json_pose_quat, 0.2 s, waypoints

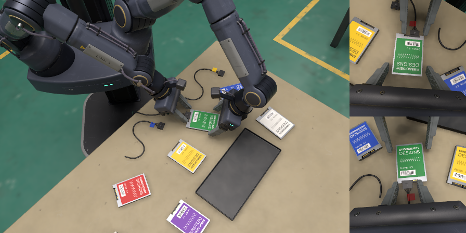R 343 323 20, 17 49 -86, 94 -34 0, 41. L 386 413 20, -17 -47 -87, -94 34 0, 83. Camera 859 308 878, -51 -2 -86, 10 99 -8
{"right": {"position": [0.343, 0.323, 0.020], "rotation": [0.156, -0.788, -0.554, -0.218], "gripper": 0.041}, "left": {"position": [0.386, 0.413, 0.020], "rotation": [0.212, 0.557, -0.789, 0.146], "gripper": 0.083}}

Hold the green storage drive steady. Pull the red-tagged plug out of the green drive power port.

{"right": {"position": [0.342, 0.323, 0.017], "rotation": [0.155, -0.791, -0.550, -0.219]}, "left": {"position": [0.386, 0.413, 0.016], "rotation": [0.211, 0.557, -0.790, 0.146]}}
